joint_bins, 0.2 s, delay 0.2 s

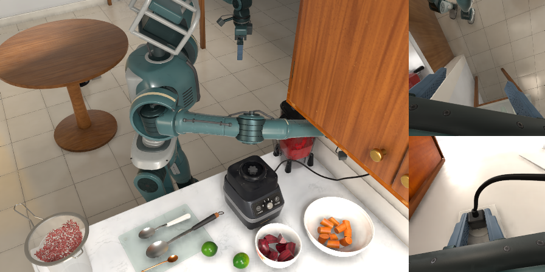R joints 98 15 -123 47 18 -61 18, 795 -304 310, 83 -56 0, 0 -1 -100, 29. L joints -9 121 35 125 128 -90 47, 310 279 324, 0 0 -100, 0 100 0, 110. Torso joints 490. Base. Camera 316 -1202 1165, -8 74 -67, 100 9 -3

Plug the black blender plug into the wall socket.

120 114 130 98 131 140 121 34 129 128 128 129 129 128 129 255 128 128 128 128
